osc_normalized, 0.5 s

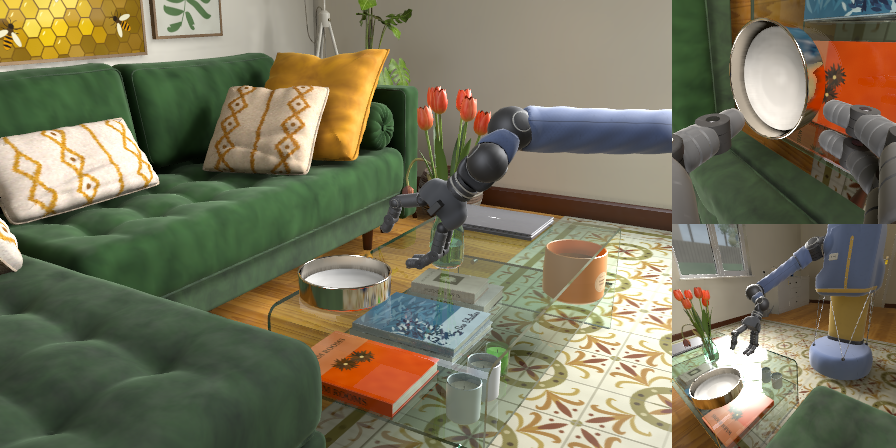R 884 -206 153, 68 1 -73, -73 -1 -68, 71, tips 0 -48 177, 15 45 178, -15 45 178. Camera 210 1015 627, 54 -78 -30, -82 -57 -2

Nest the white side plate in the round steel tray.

[-0.228, 0.002, 0.290, -0.004, -0.118, 0.004, -0.05, 0.000, 0.000, 0.000, 0.000, 0.000, 0.000, 0.000, 0.000, 0.000]
